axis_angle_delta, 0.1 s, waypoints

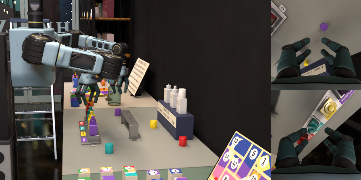R 272 94 144, 0 0 -100, -77 -64 0, 44, tips 18 -30 131, 19 30 131, -19 30 131, -19 -30 131. L 452 296 150, 0 0 -100, 62 79 0, 28, tips 19 22 131, 19 -22 131, -19 -22 131, -19 22 131. Base. Camera 177 -1595 523, 18 96 -19, 98 -18 2

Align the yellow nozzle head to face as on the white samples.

right position: -0.5 -2.9 0.5; rotation: 0.00 0.00 1.00 50.8; gripper: 4.4; thumb: 0.0 0.0 0.0; index: 0.0 0.0 0.0; middle: 0.0 0.0 0.0; ring: 0.0 0.0 0.0
left position: -0.1 0.0 0.0; rotation: 1.00 0.05 0.04 0.1; gripper: 2.8; thumb: 0.0 0.0 0.0; index: 0.0 0.0 0.0; middle: 0.0 0.0 0.0; ring: 0.0 0.0 0.0
